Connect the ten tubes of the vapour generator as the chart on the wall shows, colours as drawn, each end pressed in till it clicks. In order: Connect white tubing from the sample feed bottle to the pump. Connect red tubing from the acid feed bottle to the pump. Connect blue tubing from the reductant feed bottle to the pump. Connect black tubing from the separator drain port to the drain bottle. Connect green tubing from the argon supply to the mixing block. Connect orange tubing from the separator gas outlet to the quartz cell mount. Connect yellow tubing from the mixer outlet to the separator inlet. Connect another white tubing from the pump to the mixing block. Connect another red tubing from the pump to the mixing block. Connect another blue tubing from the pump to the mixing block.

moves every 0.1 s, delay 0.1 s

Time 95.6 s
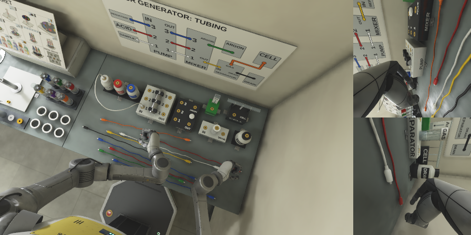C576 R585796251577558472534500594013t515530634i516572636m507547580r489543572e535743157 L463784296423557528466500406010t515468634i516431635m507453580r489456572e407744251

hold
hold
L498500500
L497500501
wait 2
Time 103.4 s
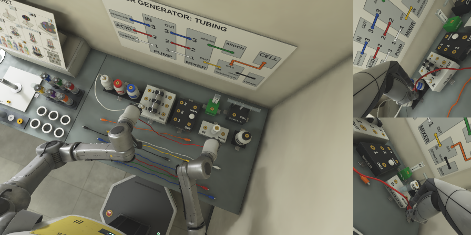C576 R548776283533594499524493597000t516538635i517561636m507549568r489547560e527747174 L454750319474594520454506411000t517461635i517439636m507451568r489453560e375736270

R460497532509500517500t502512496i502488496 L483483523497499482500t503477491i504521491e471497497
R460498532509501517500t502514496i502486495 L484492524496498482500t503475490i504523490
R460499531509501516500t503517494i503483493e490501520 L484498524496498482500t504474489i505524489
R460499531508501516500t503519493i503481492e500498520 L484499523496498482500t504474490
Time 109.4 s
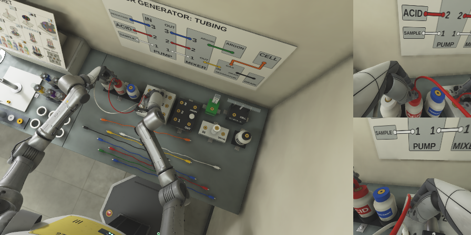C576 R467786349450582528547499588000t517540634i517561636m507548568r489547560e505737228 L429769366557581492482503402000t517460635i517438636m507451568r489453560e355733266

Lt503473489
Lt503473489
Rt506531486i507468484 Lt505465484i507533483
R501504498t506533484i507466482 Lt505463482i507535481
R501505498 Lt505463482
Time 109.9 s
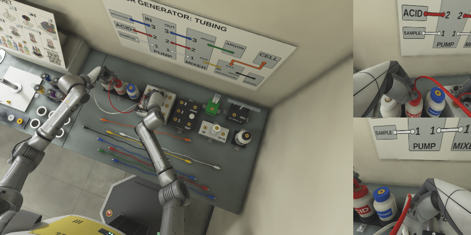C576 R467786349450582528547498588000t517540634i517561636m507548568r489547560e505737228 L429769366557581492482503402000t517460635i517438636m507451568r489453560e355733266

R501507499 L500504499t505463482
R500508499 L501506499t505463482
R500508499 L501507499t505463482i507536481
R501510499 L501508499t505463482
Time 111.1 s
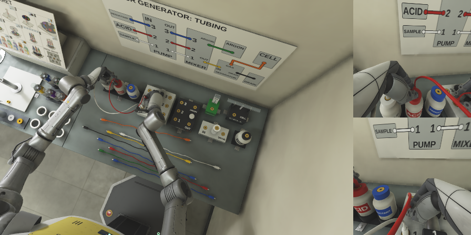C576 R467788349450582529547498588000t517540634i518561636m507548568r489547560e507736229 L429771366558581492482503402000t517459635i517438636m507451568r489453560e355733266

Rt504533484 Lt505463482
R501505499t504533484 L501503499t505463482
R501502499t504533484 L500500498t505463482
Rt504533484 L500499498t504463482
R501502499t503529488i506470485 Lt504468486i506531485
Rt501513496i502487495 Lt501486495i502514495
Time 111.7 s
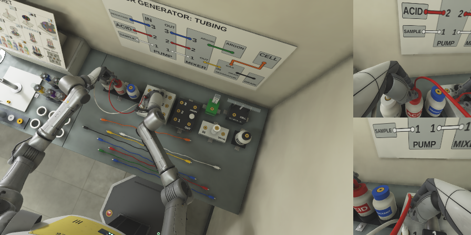C576 R467788349450582528547499588000t517540634i517561636m507548568r489547560e508736229 L429771365557582491482502402000t517460635i517438636m507451568r489453560e355733266

Rt500501500i500501500 Lt500501500i501500500
Rt500500499 Li500499500
Rt500500499i500501500 L501500499
Ri500501500 Lt500500499i500500499
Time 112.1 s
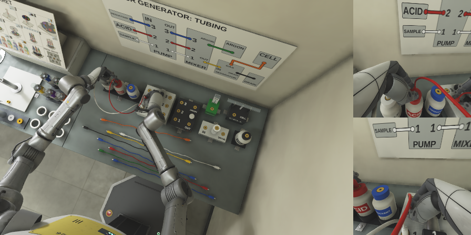C576 R467788349450582528547499588002t516537634i517563636m507548568r489547560e508736229 L429771365557582491482502402002t516462635i517436636m507451568r489453560e355733266

Rt500499500i500502500 Lt500502500i500498500
Rt499495500i499507499m500500502r500499502 Lt499506499i499495499m500500502r500501502
Rt498491500i499509499m500499505r500498505 Lt499509499i499491499m500502504r500502506
Rm500497506r500496507 Li499493499m500501508r500503507
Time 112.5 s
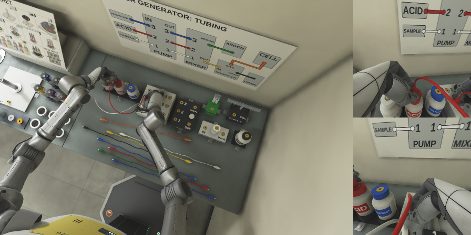C576 R467788349450582528547499588009t516532634i517568635m507548570r489545562e508736229 L429771365557582491482502402009t516467634i517432635m507452570r489454562e355733266

Rt499497500i499503500m500499507r500498510 Lt499504500i499497500m500501505r500502507
Rr500500508 Lr500501505
Rm500501505r500501509 Lm500500502
R500500499m500500502 Lt500499500i500501500r500500502
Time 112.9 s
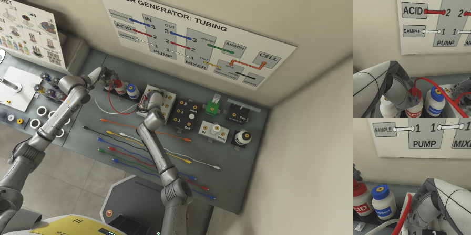C576 R467788349451582528547499588014t515529634i516572635m507547577r489543572e508736229 L429771365557582491482502402014t515471634i516428635m507453575r489456570e355733266

Rm499500502 Lm500500502
Rm499500502r500500503 Lm500500502
Lm500500502
R501500499 L500498499m500500502
R505493496r500500501 L496492500m500500502
R511484493 L490483500m500500502
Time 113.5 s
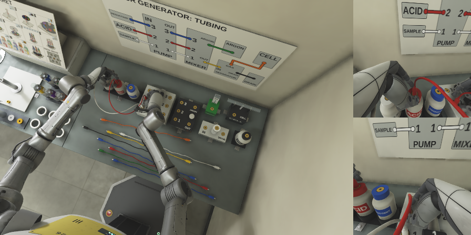C576 R467788349451582528547499588013t515529634i516572635m506546579r489543577e509736228 L429770365557582491482502402013t515470634i516428635m507453578r489456571e354733266

R517478484499500498500r500501496 L487471498501500501500
R520478475498499495500r500501495 L489462495501500502500t500499500i500501500
R522485466496499492500e529503483 L494457492501500503500
R523493460494499489500e528503481 L499456488501501505500t501491498i502509498m499499499r500500499
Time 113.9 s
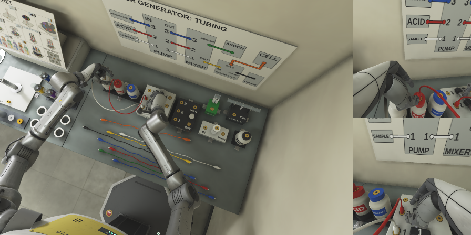C576 R475780341455585526547498588013t515529634i516572635m506546579r489544573e520738221 L423758365556583493482503402013t515470634i516428635m507454579r489456571e348729266

R523499459493499487500e524503480 L502461480502501508500t500498500i500502500m499499501r500500501
R523502458493499486500e521503480 L503468470503501512500t500495499i500505499m500499500r500500499
R522503459494499487500e519502480 L504478463503502515500t499504501i499497501m500500501r500500501
R521504461494498488500 L504485460504502516500t500499500i500502500
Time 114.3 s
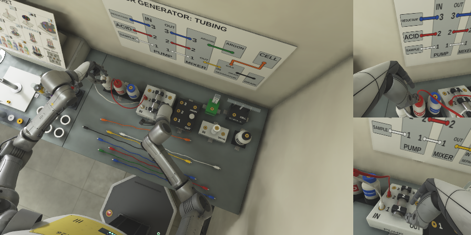C576 R486780323472594518546497589013t515529634i516572635m506546580r489544572e529740211 L423743355543590496481504402006t516465633i517433635m507453579r489456571e343727266

R521505463494499488500 L505490459504502517500t500491498i501509498m500500498r500500498
R520504464494499488500 L505493459504502517500t500501500i500499500m500500501r500501500
R520505464494499488500 L505496459503502517500m500500501r500500501
R520505464494499488500e515498484 L505498459503502517500r500500501
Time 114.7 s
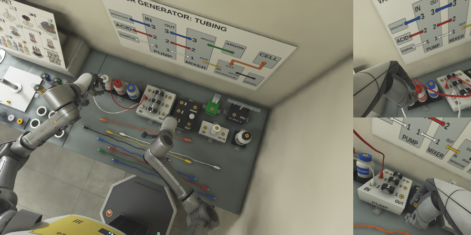C576 R495782307489599510544496590013t515529634i516572635m506546580r489544572e535741202 L424739339520598501478506403003t516463633i517436634m507453579r489457570e343727265

R520505464494499489500 L505500459504502517500
R519504465494499489500 L505502459504502517500
R517505468494499489500 L505505463503502515500
R515504473495499490500 L504508470502501513500
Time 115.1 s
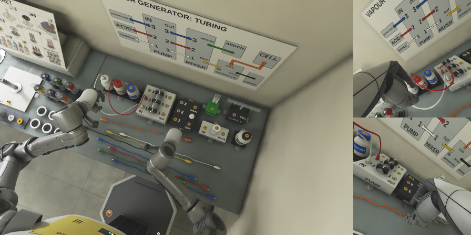C576 R504784292505600502542496591013t515529634i516572635m506546580r489544572e541740194 L425739322496600508475506403009t516467634i517432635m507453580r489457571e346729266

R510502482497500494500 L502507482501501508500
R504501493 L501503492
Le501498504
L500500499499500501500
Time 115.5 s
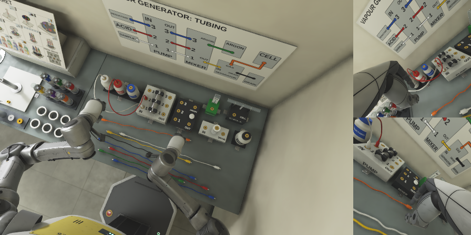C576 R508785286512599498542496591013t515529634i516572635m506546580r489544572e542740191 L425741315487599510473506404009t516468634i517432635m507453580r489457571e347730266

hold
hold
hold
hold
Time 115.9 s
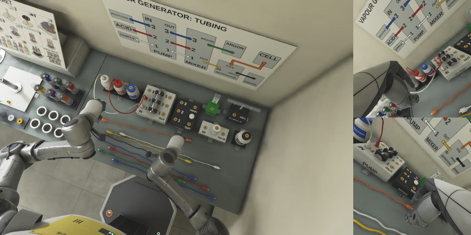C576 R508785286512599498542497591013t515529634i516572635m506546580r489544572e542740191 L425741316486599509473505404009t516468634i517432635m507453580r489457571e348729267

R502500497500500499500
R508504491500500497500e499501490
R517508483500501494500e494505477
R525513472500502491500e488509464
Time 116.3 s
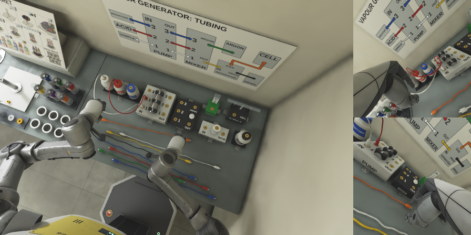C576 R510787284516599498542495591013t515529634i516572635m506546580r489544572e541741186 L425741316486599509473505404009t516468634i517432635m507453580r489457571e347729266

R531516462499502487500e484510454
R537517451497501483500e480508446
R540517441494501480500e476505440
R541515432491501478500i501500500e473501437
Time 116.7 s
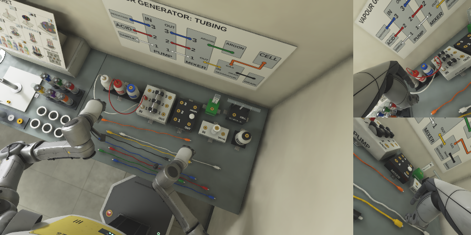C576 R526793266535593494542490590013t515529634i516572635m506546580r489544572e533744163 L425741315486599509473505404009t516468634i517432635m507453580r489457571e347729266

R538512427488500476500e472496438
R533508426486499476500e472492441
R527504431486498479500i499499500e474489448
R521500439486498482500e477488457
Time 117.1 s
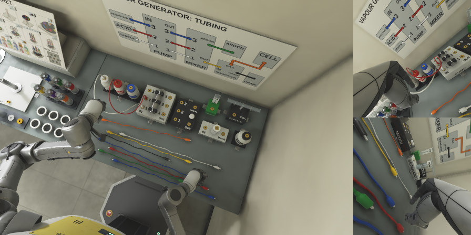C576 R543797235564575480538493592014t515529634i517572635m506547580r489544572e522741137 L425741315486599509473505404009t516468634i517432635m507453580r489457571e348729267

R514498453488498485500e482489468
R508498469492499490500e488493480
R503499485496500495500e494497491 L500500500
R501499495498500498500e497499498
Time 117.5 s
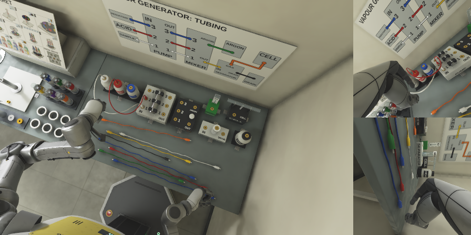C576 R549796217576558472535499594013t515529634i516572635m506547580r489544572e517737127 L425741315486599509473505404009t516468634i517432635m507453580r489457571e348729267

hold
hold
hold
R500500499
hold
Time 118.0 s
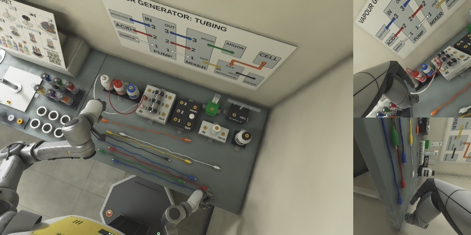C576 R549796217577557471535500594013t515529634i516572635m506547580r489544572e516737127 L425741316486599509473505404009t516468634i517432635m507453580r489457571e348729267

R499500500
R499500500
hold
R500500499
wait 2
L500502498
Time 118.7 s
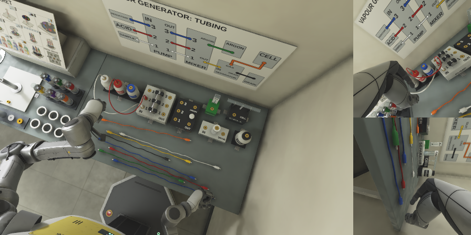C576 R549796217577557471535500594013t515529634i516572635m506547580r489544572e516737127 L425741316486599509473505404009t516468634i517432635m507453580r489457571e348729266

L499508495501500502500e504508491
L498516490503500505500e508516481
L497523484504500509500e512522471
L497527477504500512500e516526461
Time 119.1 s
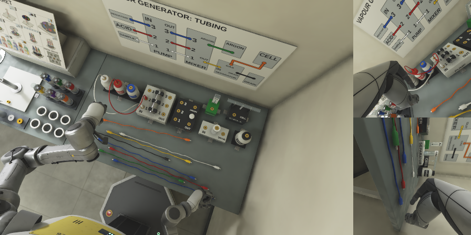C576 R549796217577557471535500594013t515529634i516572635m506547580r489544572e516738127 L424748312479597512473506404009t516468634i517432635m507453580r489457571e350735259

L497530469505501514500e520528451
L498529461506501517500e523527443
L499525454505501519500e527524438
L502518449505502521500e529519436
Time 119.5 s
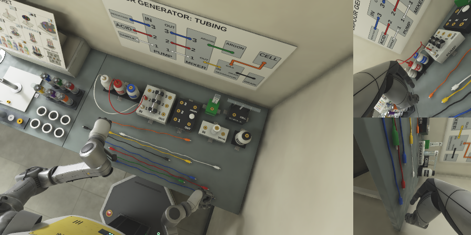C576 R549796217577557471535500594013t515529634i516572635m506547580r489544572e516737127 L422760297457588519470506405009t516468634i517432635m507453580r489457571e360746235

L504509446505502521500e530514435
L506501446505502520500e530508438
L508494450504501519500e529503444
L508490457503501517500e527499453
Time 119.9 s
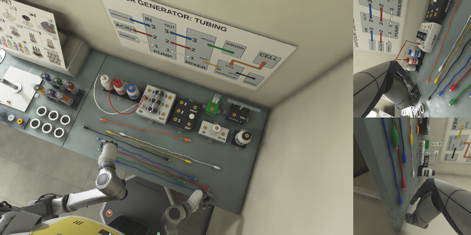C576 R549796217577557471535500594013t515529634i516572635m506547580r489544572e516738128 L424760274433570527466503406009t516468634i517432635m507453580r489457571e373750208

L508488466502501514500e523497462
L506490476502500510500e517497473
L503493486501500506500e510498485
L500497495e504499494
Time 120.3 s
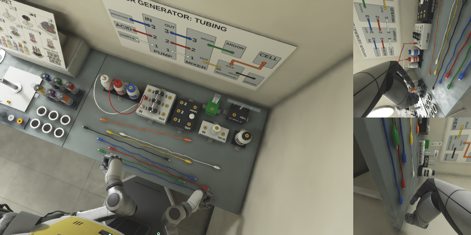C576 R549796217577557471535500594013t515529634i516572635m506547580r489544572e516738128 L427755263424557529464500407009t516468634i517432635m507453580r489457571e380749196

hold
hold
hold
hold
L498500501
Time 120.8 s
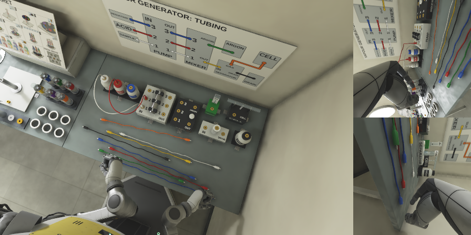C576 R549796217577557471535500594013t515529634i516572635m506547580r489544572e516737127 L427755263423557529464500407009t516468634i517432635m507453580r489457571e380749195

L497501501
hold
hold
hold
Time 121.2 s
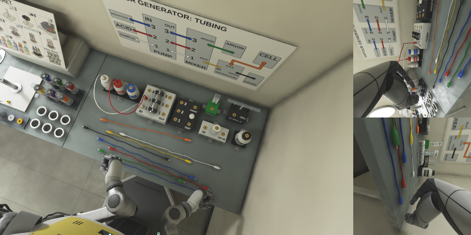C576 R549796217577557471535500594013t515529634i516572635m506547580r489544572e516737127 L426756263423557529464500407009t516468634i517432635m507453580r489457571e380749196

L499518500
L500537500
L499547500
L499552500e491500502
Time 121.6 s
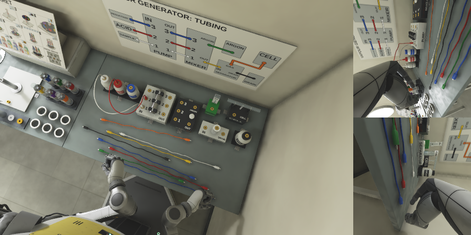C576 R549796217577557471535500594013t515529634i516572635m506547580r489544572e516737127 L426769263423557529465500406009t516468634i517432635m507453580r489457571e377749195

L499553500500500499500e493501504
R499499499 L499550500e497501505
L499543500
L500534499
